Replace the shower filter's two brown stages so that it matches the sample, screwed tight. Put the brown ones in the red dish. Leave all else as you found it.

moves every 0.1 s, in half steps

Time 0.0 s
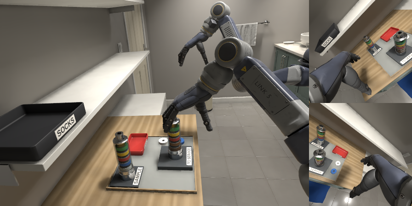C524 R542555481500600500404500528096t515488623i521606624m504606625r487607622l472604602e589567442 L520575376500600500596500472096t515512623i521394624m504394625r487393622l472396602e573567309

R504498502 L502498502
hold
Li501500500r500511501l500502501
L504498500i502500500m501500500r500542494l502524507
R502500500 Li502500500m502500500r502564467l506554496
Lr503551448l507561468
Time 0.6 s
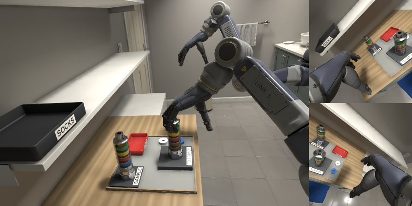C524 R542555481500600500404500528096t515488623i521606624m504606625r487607622l472604602e589567442 L520575376500600500596500472096t515512623i523395624m505394625r488437614l474423609e573567309

Ll504538454
Lr501504479l502512463
Ll500500483
Lr500500495l501499494
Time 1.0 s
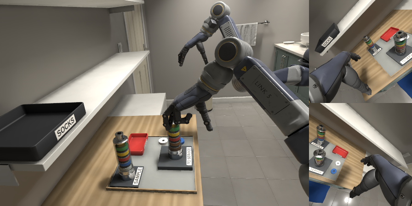C524 R542555481500600500404500528096t515488623i521606624m504606625r487607622l472604602e589567442 L520575376500600500596500472096t515512623i523394624m506394625r490461571l479462562e573567309

Rm500498500
Ri498500500m500481499r500489501l500498501 Lr500500498
Ri496500500m500456485r500458494l502476507 Lr500499499
Ri495500500m502445462r502437467l506446496
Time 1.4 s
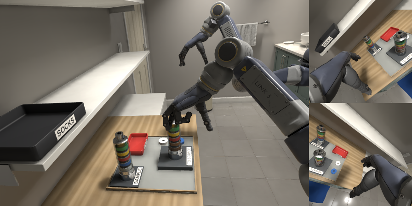C524 R542555481500600500404500528092t515488623i519606624m504584623r487591622l472598605e589567442 L520575376500600500596500472096t515512623i523394624m506394625r490460567l479460559e573567309

Rm502458456r503449447l507439468
Ri498500500m502482469r502476456l505461455
Rr501496479l501489465
Rm500499494l500501483
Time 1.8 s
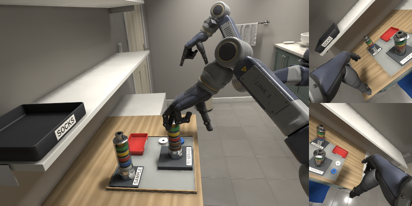C524 R542555481500600500404500528071t515488623i516605624m506544579r490539571l479538566e589567442 L520575376500600500596500472096t515512623i523394624m506394625r490460566l479460559e573567309

Rm500500495r500500498
R504496502r500501496l501500497 L502496502
R504490502e500490502 L502490502e498492502
R504480502r500500498e500482500 L504480502e498480502
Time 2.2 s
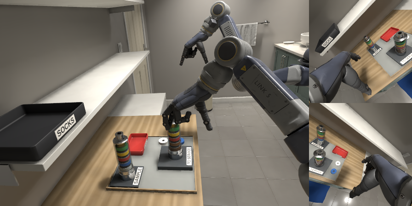C524 R542554481500600500404500528072t515488623i516605624m506544574r490540567l479539560e589566442 L520575376500600500596500472096t515512623i523394624m506394625r490460566l479460559e573566309

R504470502r500500499e500472500 L504470500e500472500
R504464500e500466502 L504462500e498466502
R502456500e500458502 L504454502e498460504
R502450502e500454504 L502450502e496456506
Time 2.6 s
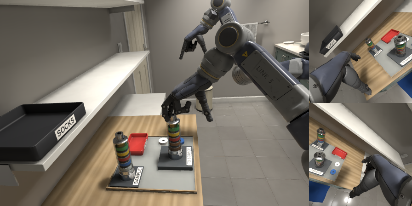C524 R542546481500600500404500528072t515488623i516605624m506544574r490540566l479539560e589558443 L520566376500600500596500472096t515512623i523394624m506394625r490460566l479460559e573558309

R504454502e500456504 L502452502e498456504
R504462502e500464500 L504460502e498462502
R504460502e500462500 L504460502e498462502
R502458502e500458500 L502458502e498458502
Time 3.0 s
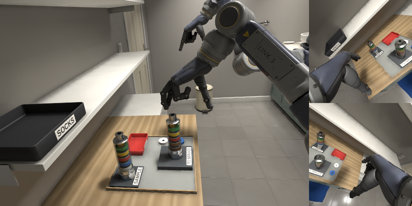C524 R542536481500600500404500528072t515488623i516605624m506544574r490540566l479539560e589549443 L520557376500600500596500472096t515512623i523394624m506394625r490460566l479460559e573549309

R504458502e500460500 L504456502e498458502
R504454500e500456502 L504454500e498456502
R504454500e500456502 L504452500e498456502
R504456502e500456502 L502454502e498456502
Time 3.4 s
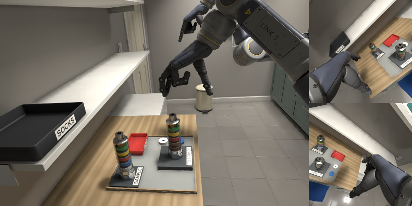C524 R542526481500600500404500528072t515488623i516605624m506544574r490540566l479539560e589539443 L520547376500600500596500472096t515512623i523394624m506394625r490460566l479460559e573539309

R502456502e500456502 L502456502e498456502
R502456502e500456502 L504456502e498456502
R504456502e500458500 L504456502e498458502
R504456502e500458500 L504456502e498458502
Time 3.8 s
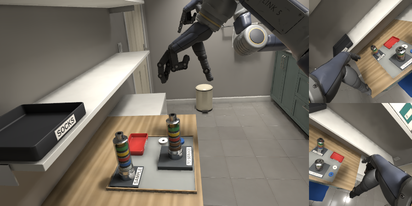C524 R542516481500600500404500528072t515488623i516605624m506544574r490540566l479539560e589529443 L520537376500600500596500472096t515512623i523394624m506394625r490460566l479460559e573529309

R504456500e500456502 L504454502e498456502
R504458502e500460502 L504456500e498458502
R504458502e500458502 L502456500e498458502
R504458502e500458500 L502458502e498460502
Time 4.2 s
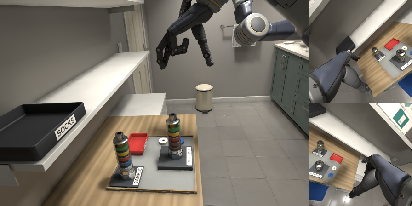C524 R542507481500600500404500528072t515488623i516605624m506544574r490540566l479539560e589519443 L520527376500600500596500472096t515512623i523394624m506394625r490460566l479460559e573520309

R504456500e500458500 L504458502e498458502
R504454502e500456502 L504454502e498456502
R504458502e500458502 L504456502e498458502
R504464502e500464500 L504462502e498462502
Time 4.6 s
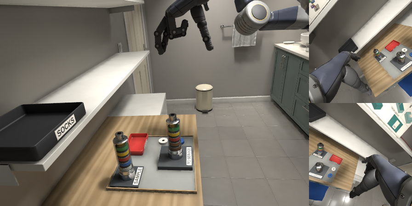C524 R542497481500600500404500528072t515488623i516605624m506544574r490540566l479539560e589510443 L520518376500600500596500472096t515512623i523394624m506394625r490460566l479460559e573510309

R502472502e500472498 L504472502e500468498
R502482502 L502482500
Re500494500 L502490500e498494502
hold
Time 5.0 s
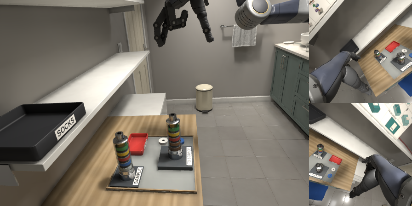C524 R542493481500600500404500528072t515488623i516605624m506544574r490540566l479539560e589506442 L520514376500600500596500472096t515512623i523394624m506394625r490460566l479460559e573505309

R504496502
hold
hold
hold
R504500502
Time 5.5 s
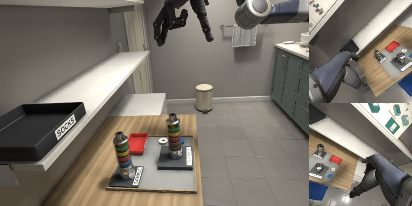C524 R542493481500600500404500528072t515488623i516605624m506544574r490540566l479539560e589506442 L520514376500600500596500472096t515512623i523394624m506394625r490460566l479460559e573505309

R502506506 L504498502
R502514514e496516516
R502524522500502502500e494528526
R502534530500504502500e494538528
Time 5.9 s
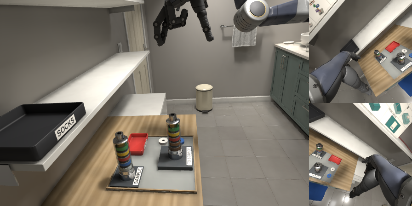C524 R542496483500600500404500529072t515488623i516605624m506544574r490540566l479539560e588509445 L520514376500600500596500472096t515512623i523394624m506394625r490460566l479460559e573505309

R502544536e498548532
R504550540498504500500e500554540
R508558544498504502500e504564546
R512566548e510572550
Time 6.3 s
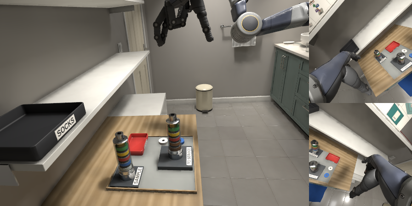C524 R542508492499600500405499531072t515488623i516605624m506544574r490540566l479539560e588521453 L520514376500600500596500472096t515512623i523394624m506394625r490460566l479460559e573505309

R518572550e516574554
R526578552498502500500e524578554
R532584550e534584556
R538586544498500500500e546588556
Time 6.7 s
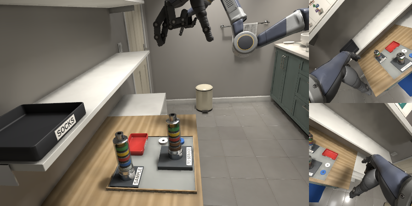C524 R546525503499600499405499532072t515488623i516605624m506544574r490540566l479539560e594539465 L520514376500600500596500472096t515512623i523394624m506394625r490460566l479460559e573505309

R546590538496498500500e556588552
R554590532494496500500e564584544
R560590522492494500500e572582536
R564588512490494500500e578578528
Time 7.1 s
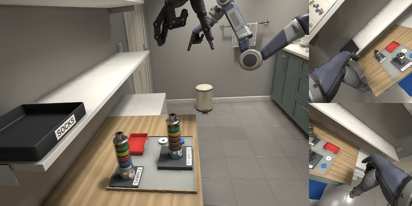C524 R555543509499600496405500530072t515488623i516605624m506544574r490540566l479539560e608559475 L520514376500600500596500472096t515512623i523394624m506394625r490460566l479460559e573505309

R568584500488492500500e582572518
R568578488486492500500e584564508
R568572478484492500500e584558500
R568564470484490502500e582550490
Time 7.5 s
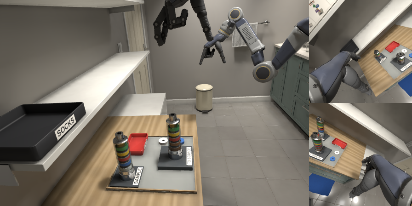C524 R572564507499599485403503524072t515488623i516605624m506544574r490540566l479539560e627574477 L520514376500600500596500472096t515512623i523394624m506394625r490460566l479460559e573505309

R566554462482490502500e576542482
R560544456482492502500e570536476
R554536454482492504500e564530472
R548528454482492504500e556524470
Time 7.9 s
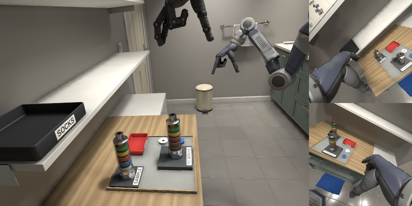C524 R585574497498596472401503517072t515488623i516605624m506544574r490540566l479539560e644583472 L520514376500600500596500472096t515512623i523394624m506394625r490460566l479460559e573505309

R542520456484494504500e548518470
R536514458486494504500e540514472
R528510464488496504500e532510474
R522506472490496504500e524506480
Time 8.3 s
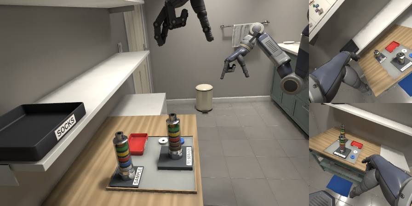C524 R593578488496592462401501513072t515488623i516605624m506544574r490540566l479539560e654586465 L520514376500600500596500472096t515512623i523394624m506394625r490460566l479460559e573505309

R516502478492496504500
R512500488494498502500
R506500496
hold
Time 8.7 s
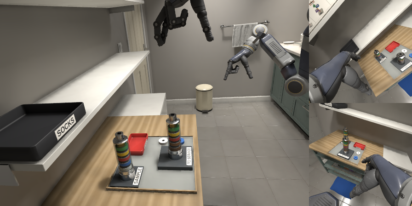C524 R595578484495591458401500511072t515488623i516605624m506544574r490540566l479539560e656587463 L520514376500600500596500472096t515512623i523394624m506394625r490460566l479460559e573505309

hold
hold
hold
hold
R504498500
hold
R504498500
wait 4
L504494506502502502500
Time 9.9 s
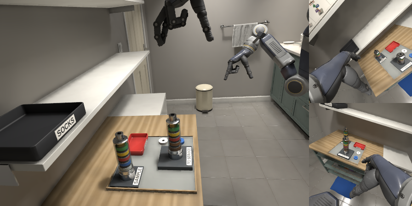C524 R595578484496591458401500511072t515488623i516605624m506544574r490540566l479539560e656587463 L520514376500600500596500472096t515512623i523394624m506394625r490460566l479460559e573505309

L504490514504504504500
L506484524506508506500e488512516
L508478532508512508500e482520524
L510472540510514510500e480524528
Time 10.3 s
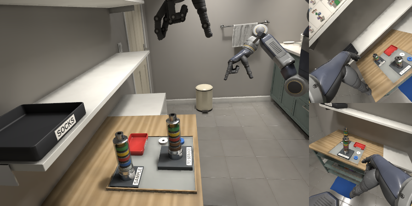C524 R595578484496591458401500511072t515488623i516605624m506544574r490540566l479539560e656587463 L520510381496600505594505466096t515512623i523394624m506394625r490460566l479460559e571508312

L512466544512514512500e480524530
L516462548516516514500e478528534
L518456550518518516500e478532542
L520452550522518516500e478538546
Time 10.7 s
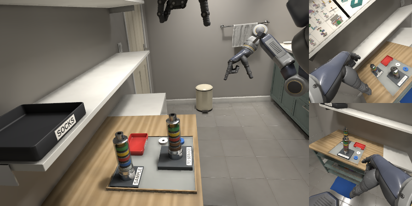C524 R595578484496591458401500511072t515488623i516605624m506544574r490540566l479539560e656587463 L522502392487598517588519456096t515512623i523394624m506394625r490460566l479460559e566514319

L520448548524518516500e478538556
L520446542526518516500e480542562
L522446538530516516500e484546566
L520450530532514516500e488548570
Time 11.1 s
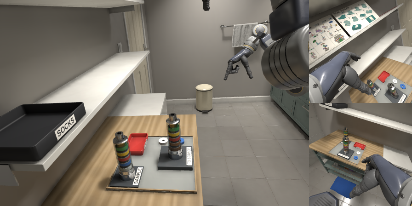C524 R595578484496591458401500511072t515488623i516605624m506544574r490540566l479539560e656586463 L526490403479590539578539451096t515512623i523394624m506394625r490460566l479460559e562523332

L516452524532512514500e492548578
L514456518532510512500e498548584
L510466514532508512500e506550590
L506478510530506510500e514550598
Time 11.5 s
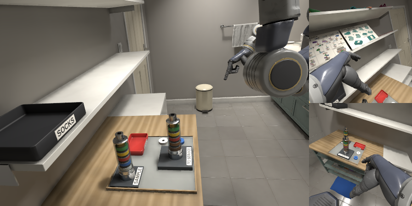C524 R595578484496591458401500511072t515488623i516605624m506544574r490540566l479539560e656586463 L528480408474575561569559458096t515512623i523394624m506394625r490460566l479460559e562533351

L500492512526502508500e522548606
L498506516520500508500e532542608
L498520522514498506500e542538606
L498532524510494502500e550534600
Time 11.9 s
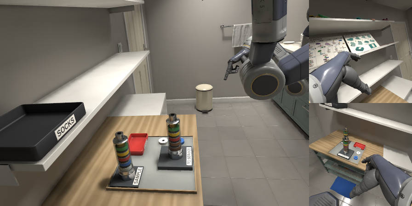C524 R595578484496591458401500511072t515488623i516605624m506544574r490540566l479539560e656587463 L527481412471562573565568467096t515512623i523394624m506394625r490460566l479460559e568543374

L500546526504494500500e558530594
L502560526498494496500e566528588
L504574526494494492500e572526580
L508586526490494490500e578526570
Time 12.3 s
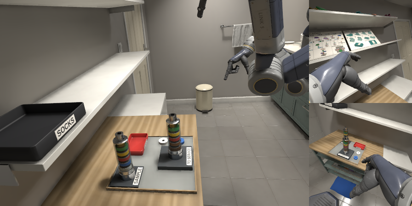C524 R595578485496591458401500511072t515488623i516605624m506544574r490540566l479539560e656587463 L527494418470563572569566471096t515512623i523394624m506394625r490460566l479460559e583549394

L514594526486494490500e582526560
L520602522480496488500e584522552
L528608518476498484500e582520542
L534610514474498484500e582520532
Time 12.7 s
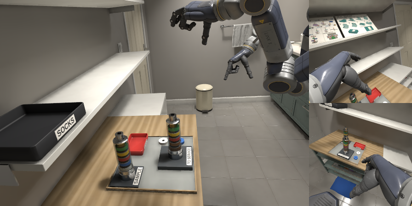C524 R595578485496591458401500511072t515488623i516605624m506544574r490540566l479539560e656586463 L530515423473573563575557466096t515512623i523394624m506394625r490460566l479460559e601555406

L540610508472500486500e582520526
L544608502470502486500e578518518
L548604494468502486500e572516510
L550598488468504486500e568514506
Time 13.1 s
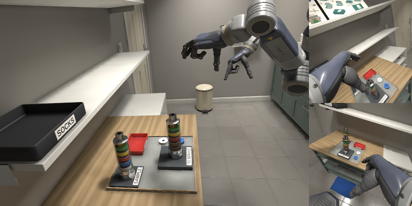C524 R595578485496591458401500511072t515488623i516605624m506544574r490540566l479539560e656587463 L541543423484589543581537454096t515512623i523394624m506394625r490460566l479460559e619559410

L550590484470504488500e562512500
L548580480470504490500e556512496
L546570474470506490500e548510494
L542562474474506490500e542508492
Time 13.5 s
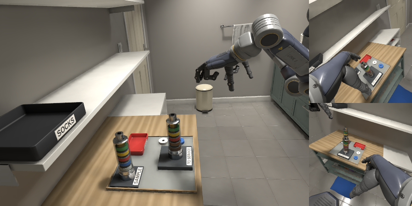C524 R595578485496591458401500511072t515488623i516605624m506544574r490540566l479539560e656587463 L552562419493597521581518444096t515512623i523394624m506394625r490460566l479460559e633562409

L538554474476506492500e538506492
L534544474478506494500e532506492
L528534476482504496500e524506492
L522526480486504496500e518504494
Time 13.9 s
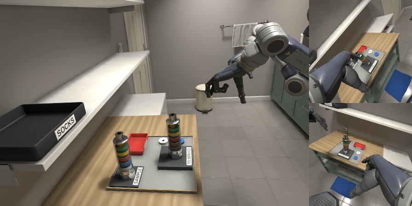C524 R595578485496591458401500511072t515488623i516605624m506544574r490540566l479539560e656586463 L558572414498600507580506440096t515512623i523394624m506394625r490460566l479460559e641564407

L518518486490504496500e512502496
L512512490494502498500e508502498
L506504494
L502500496
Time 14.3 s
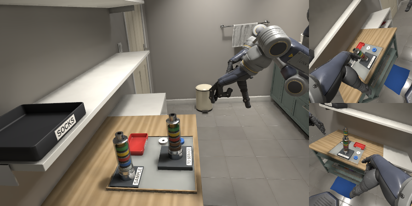C524 R595578485496591458401500511072t515488623i516605624m506544574r490540566l479539560e656587463 L562576411500600500578500438096t515512623i523394624m506394625r490460566l479460559e643565406

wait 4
L504498496
hold
L502498496
hold
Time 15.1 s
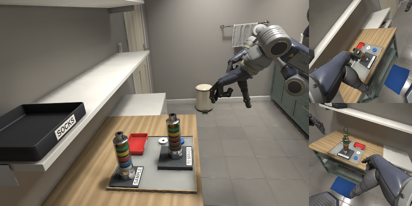C524 R595578485496591458401500511072t515488623i516605624m506544574r490540566l479539560e656587463 L562575410500600500578500438096t515512623i523394624m506394625r490460566l479460559e643565406

hold
hold
B506499502
B515499506
B526498510
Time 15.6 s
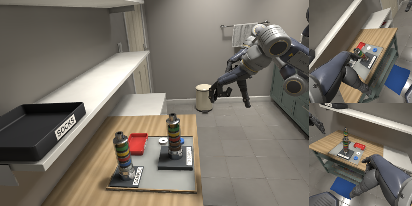C524 R593578485495591458401500510072t515488623i516605624m506544574r490540566l479539560e653587464 L560575410499600500579501439096t515512623i523394624m506394625r490460566l479460559e640565407

B536497513
B544496516
B549496518
B551495519
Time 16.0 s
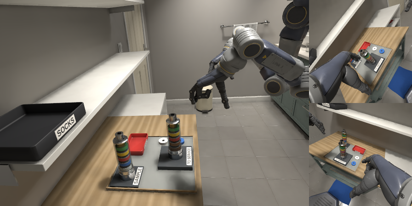C524 R570578488498591458400500505072t515488623i516605624m506544574r490540566l479539560e632587470 L541575412500600500582500442096t515512623i523394624m506394625r490460566l479460559e622565413

B552495519
B550496519
B546497518
B540497515
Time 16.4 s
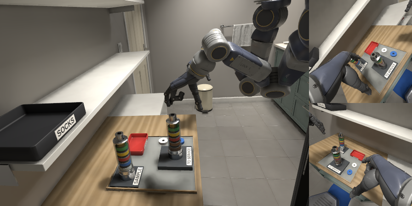C524 R544578490501591457400500499072t515488623i516605624m506544574r490540566l479539560e607587475 L519576413500600500585500447096t515512623i523394624m506394625r490460566l479460559e600565418

L506498494500500500500 B533497512
B524498509
B513499505
hold
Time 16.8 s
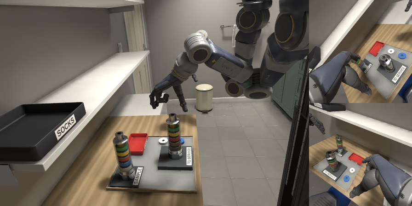C524 R530578491502591458400500496072t515488623i516605624m506544574r490540566l479539560e594587477 L508576412501600500586500450096t515512623i523394624m506394625r490460566l479460559e590565420

hold
hold
hold
hold
